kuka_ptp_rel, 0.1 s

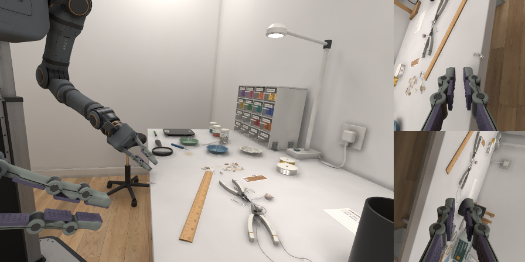R joints 19 5 69 67 -67 0, 609 -72 117, 40 80 -44, 5 46 89, 14. L joints -34 -2 108 -8 -11 -44, 430 217 42, 88 3 -47, -34 -64 -69, 12. Torso joints 757. Camera 822 -195 272, -48 85 -22, 86 51 7

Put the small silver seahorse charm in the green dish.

L: PTP_REL {A1 -0.10, A2 -0.60, A3 -2.76, A4 -0.10, A5 5.72, A6 -6.53}
